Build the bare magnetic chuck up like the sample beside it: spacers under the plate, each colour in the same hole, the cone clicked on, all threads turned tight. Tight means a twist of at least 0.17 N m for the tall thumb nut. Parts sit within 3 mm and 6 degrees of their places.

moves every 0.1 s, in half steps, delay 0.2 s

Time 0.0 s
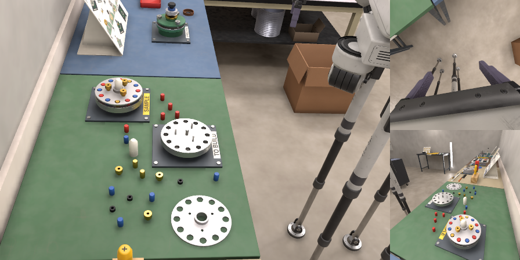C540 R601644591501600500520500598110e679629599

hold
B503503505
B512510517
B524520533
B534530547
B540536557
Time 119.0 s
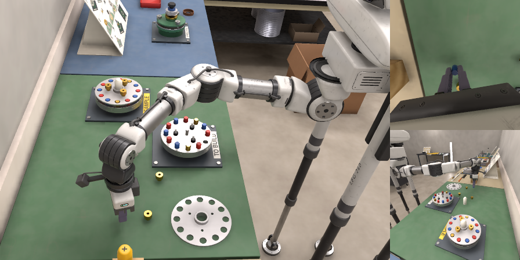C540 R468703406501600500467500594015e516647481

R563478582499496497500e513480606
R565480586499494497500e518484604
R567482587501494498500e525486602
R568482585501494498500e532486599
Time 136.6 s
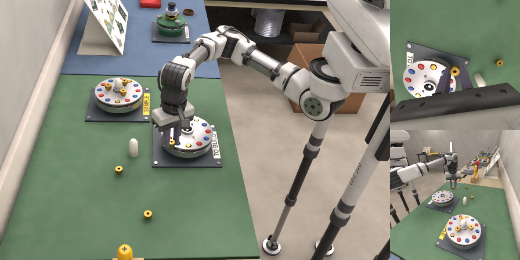C540 R498688463500600500421500439022e535646541

R548482600501446498500e591480572
R543486593501452498500e590486564
R533504569501464498500e567496543
R522524542500476500500
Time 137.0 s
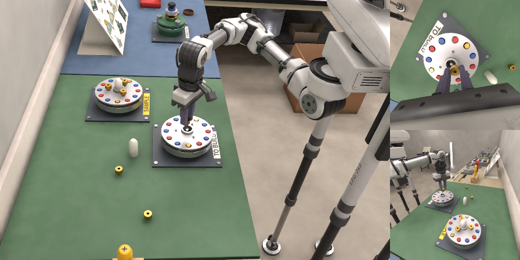C540 R508684484500600500450501413022e553641557

R510530521500488500500
R503526509
R502516501
R500508500
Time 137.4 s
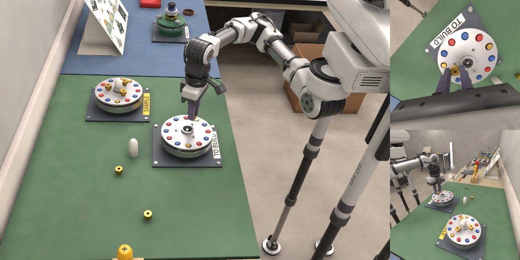C540 R512688492501600500464501407022e563643564

hold
hold
hold
R500502500
R499504497
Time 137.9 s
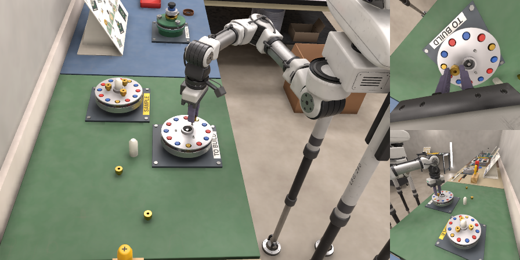C540 R512690492501600501464501407022e563644565

R501508498
R500510500
R499510502
R500508500
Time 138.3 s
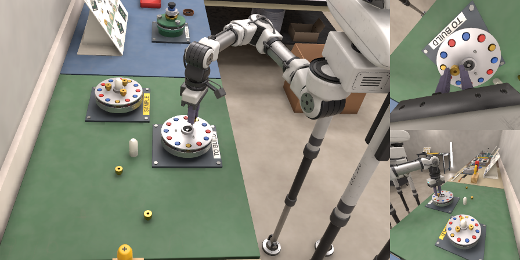C540 R512691492501600501464501407022e563645565

hold
hold
R500502500500542500500e504486501
R500502500500584500500
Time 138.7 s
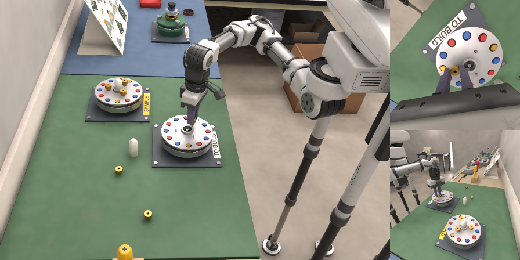C540 R512692492500600501464501407022e563646565

R500502500500604500500e508468498
R500502500500606500500
R500502500500606500500e508466496
R500502500500606500500e509462494
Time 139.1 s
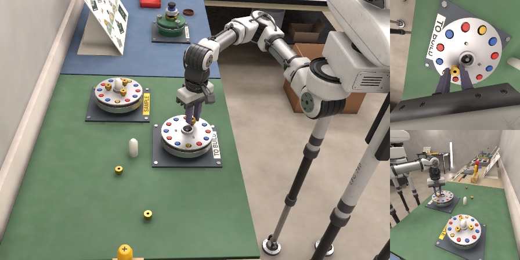C540 R512692492501600501419501441022e564642565

R500502500500606500500
R500502500500604500500e509464494
R500502500500604500500
R500502500500606500500e503482495
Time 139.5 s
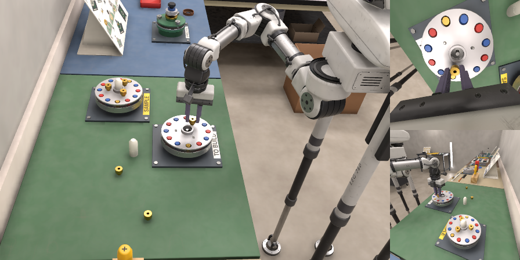C540 R512692492501600501401501514022e566634564

R500502500500606500500e501498498
R500502500500606500500
R500502500500606500500e499506502
R500502500500606500500
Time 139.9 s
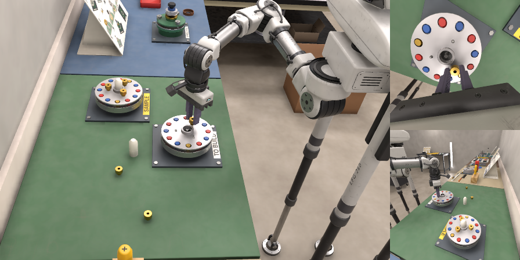C540 R512692492501600500438500578022e567630563

R498502499500604500500e499494497
R500502500502604501500e497504501
R500502500502606501500
R500502500500606500500e500500500
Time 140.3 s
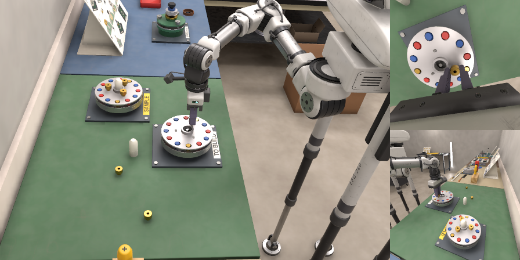C540 R512692492501600500509499600022e567629563

R500502500500606500500e500502500
R500502500500606500500e500502500
R500502500500606500500e498510503
R500502500500606500500
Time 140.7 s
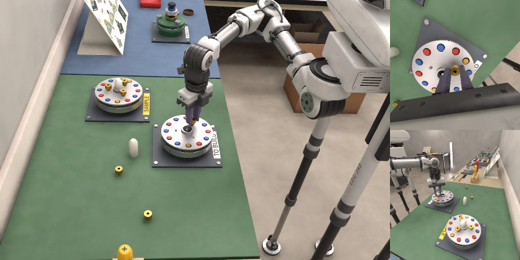C540 R512692492501600501576499565022e567630563

R499502502500604500500
R499502502499598502510
R499502502502564501507e507474493
hold
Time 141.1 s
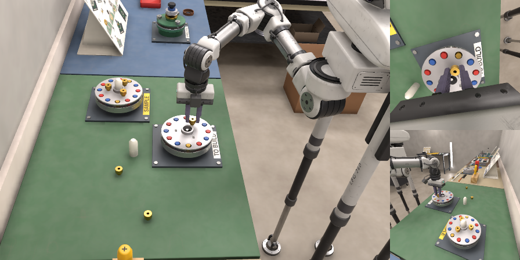C540 R512692492501600500600499496022e567628562

R500500500500504500500
hold
R500500500
R500500500502492501500
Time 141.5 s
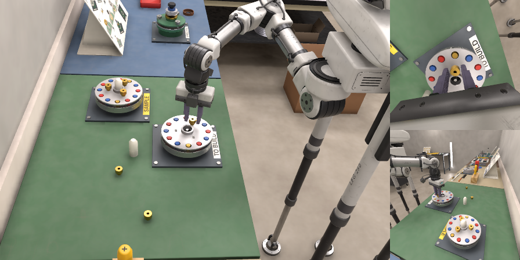C540 R512693492501600500597499476029e568625561

R500500500500454500500
R498498499500412500500e492532509
R500500500500390500500
R500500500500388500500e490536508
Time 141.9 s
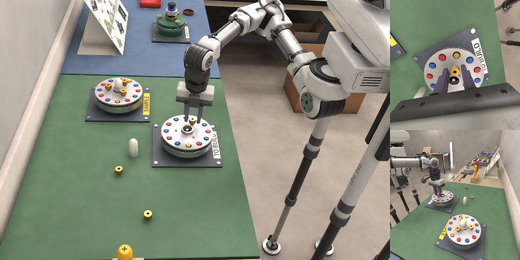C540 R512692492501600500600499498029e568627562

R500500500501388498500
R500498500501388498500
R500500500500386500500e491534503
R500500500500386500500
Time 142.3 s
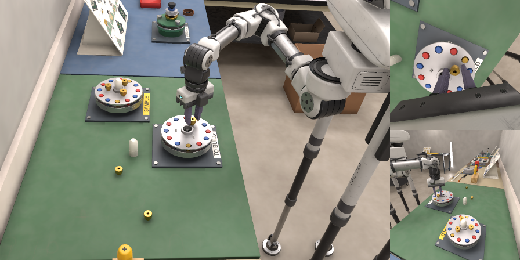C540 R512692492501600501571499571029e566635564

R500498500500388500500
R501498498500388500500e490532500
R501500498500388500500
R500500500500386500500
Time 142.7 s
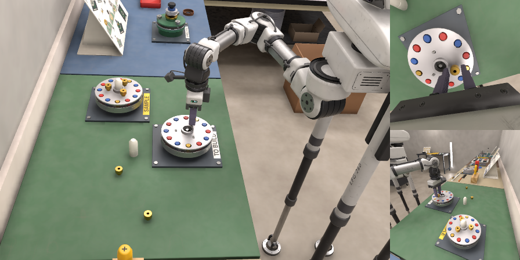C540 R512692492501600500497500600029e564643565

R500500500501386498500e494518501
R500502500501388498500e499486497
R500500500500388500500e501488498
R500500500500388500500
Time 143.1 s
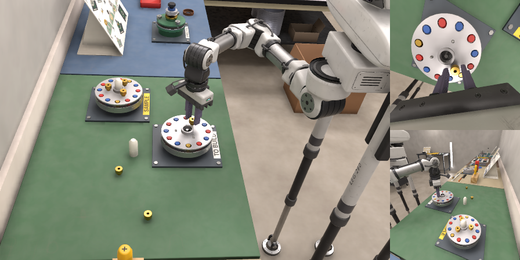C540 R512692492501600500425501566029e562649565

R500500500500386500500e502496501
R500502500500386500500e503488499
R502500501500388500500
R500500500500388500500e498502499
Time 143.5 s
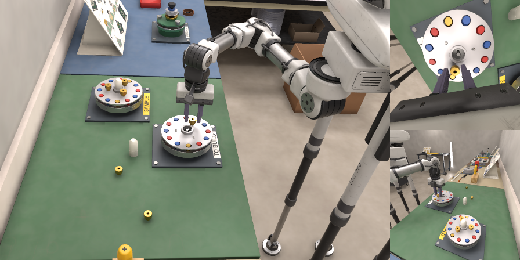C540 R512692492501600501401501490029e562648565

R500500500500386500500e503488499
R500498500500386500500
R500500500500388500500e497514501
R499502502500388500500e504488501
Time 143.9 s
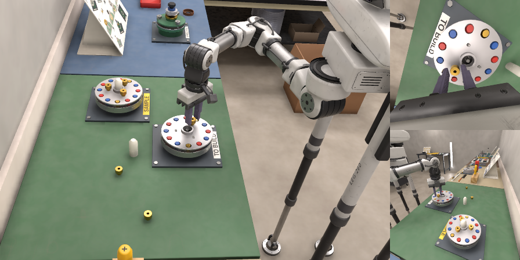C540 R512692492501600501439501421029e562647565

R500500500500386500500e503488499
R500498500500386500500
R498500499498388499500e493528500
R500502500498396499500
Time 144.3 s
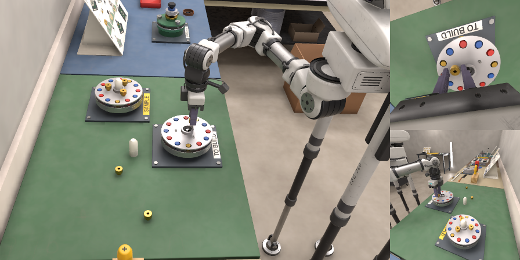C540 R512692492501600501517501401029e563647565

R500500500500432500500
hold
R500500500500496500500
R500500500500500500471
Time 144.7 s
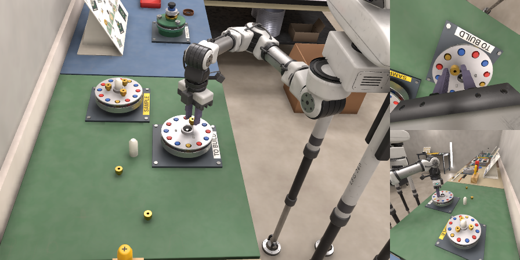C540 R512692492501600501570500428029e561652565

hold
hold
hold
hold
hold
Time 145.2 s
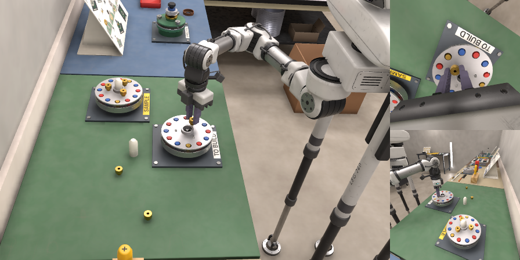C540 R512692492501600501570500428021e561652565

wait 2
R500500500500546500500e503486499
R500500500500590500500
R500500500500610500500e509468501
R500500500500612500500
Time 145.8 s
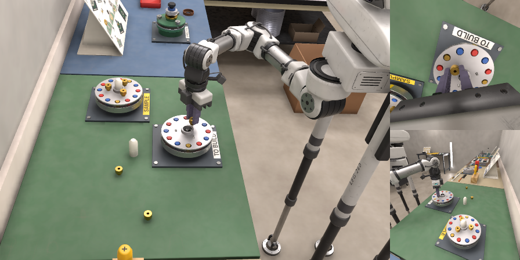C540 R512692492501600500553500415021e561651565

R500500500500614500500e507466497
R500500500500614500500
R500500500502612501500e508466498
R500500500502612501500e509462497
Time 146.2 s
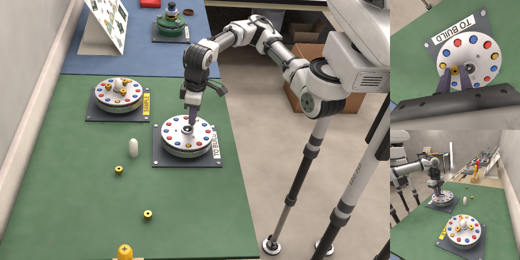C540 R512692492501600500475501403021e563645565

R500500500500612500500
R500500500500612500500e507462493
R500500500500612500500
R500500500500614500500e510460492
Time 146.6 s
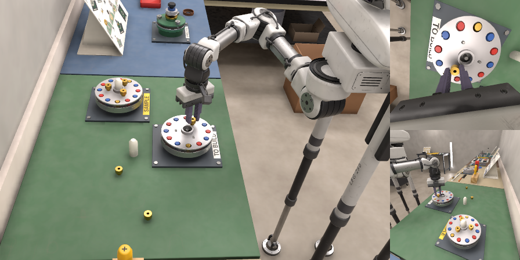C540 R512692492501600500413501451021e565638564

R500500500500614500500
R500500500500612500500e502488497
R500500500500612500500
R500500500500612500500e502490497
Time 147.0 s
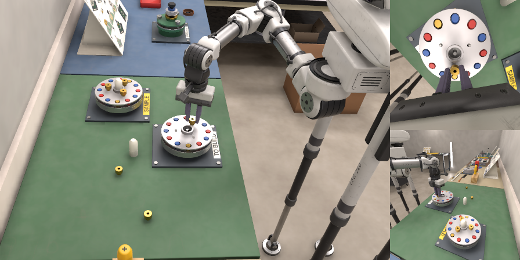C540 R512692492501600500405501531021e567630563

R500500500502614501500e500500500
R500500500500614500500
R500500500500612500500e499504502
R500500500500612500500
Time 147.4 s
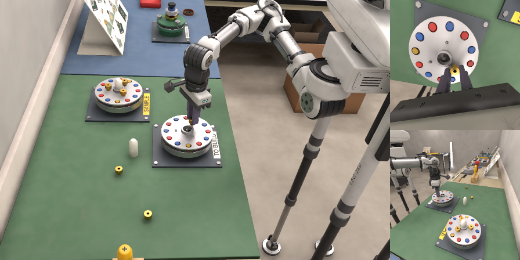C540 R512692492501600501457500590021e567630563

R500500500500612500500e499506502
R500500500502614501500e497504501
R500500500500614500500e500500500
R500500500500612500500e499504502
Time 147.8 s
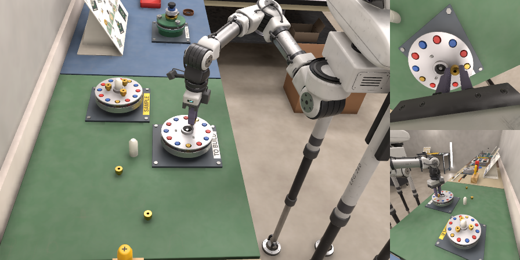C540 R512692492501600500536499593021e567629563

R500500500500612500500
R500500500500612500500e500498500
R500500500502614501500e500500500
R500500500502606501510
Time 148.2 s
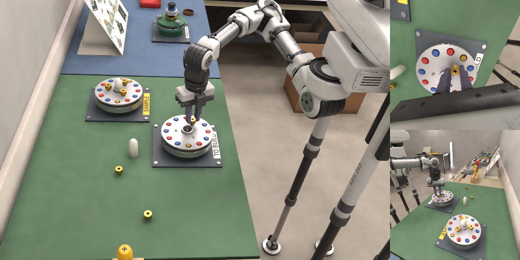C540 R512692492501600500593499538021e567630563

R500500500500568500508
hold
R500500500500504500500
hold
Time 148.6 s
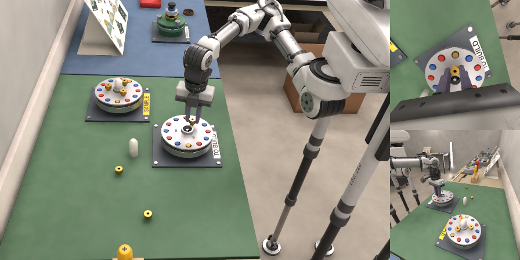C540 R512692492501600500598499478021e567628562

hold
R500500500500492500500
R500500500500454500500
R500500500500414500500e494528508
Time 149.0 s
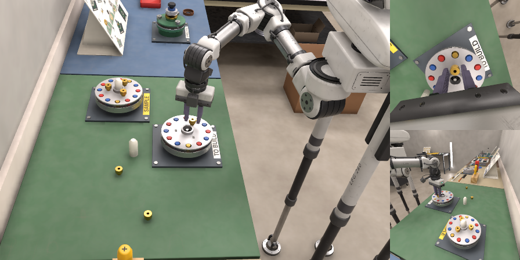C540 R512692492501600501598499478029e567628562

R500500500500392500500
R500500500500388500500
R500500500500386500500e491536506
R500500500500386500500
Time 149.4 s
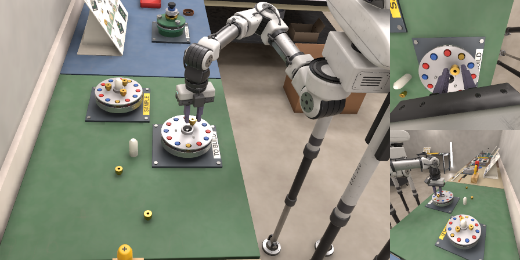C540 R512692492501600501592499539029e566633563

R500500500500388500500
R500500500500388500500e490532500
R500500500501388498500
R500500500501386498500
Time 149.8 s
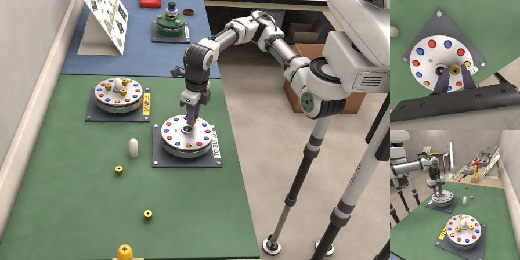C540 R512692492500600500535500594029e564642565

R500502500500386500500e493530500
R500500500500388500500e500502500
R500500500500388500500e503486499
R500500500500388500500
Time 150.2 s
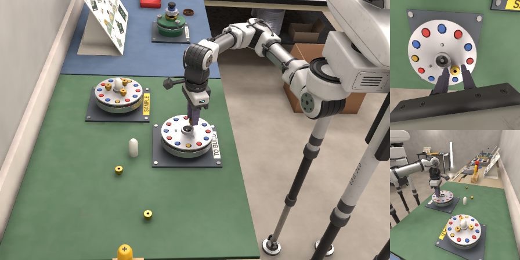C540 R512692492501600500455500589029e562648565

R500500500500386500500e499512502
R500500500500386500500e503490499
R500500500500388500500e501490498
R500500500500388500500
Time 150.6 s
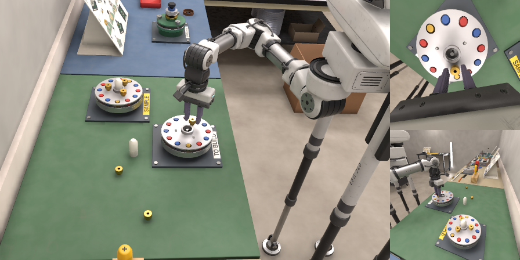C540 R512692492501600500404501529029e562648565

R500500500500386500500e497504498
R500500500500386500500e503486499
R500500500500388500500
R500500500500388500500e499510502
